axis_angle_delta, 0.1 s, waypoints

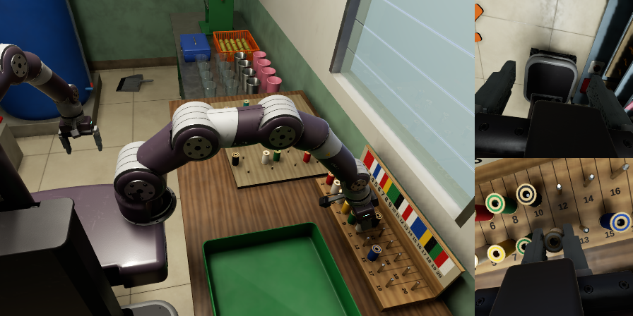R 12 -777 91, -4 -42 -91, -100 9 0, 24. L 514 51 55, 0 0 -100, 0 -100 0, 94. Base. Camera -461 -263 862, 71 -18 -68, -21 -98 5

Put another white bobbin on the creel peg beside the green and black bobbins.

right position: 0.0 0.0 -0.9; rotation: -0.17 -0.99 -0.02 0.5; gripper: 2.1
left position: 0.0 0.0 0.0
base: 0.0 0.0 0.0
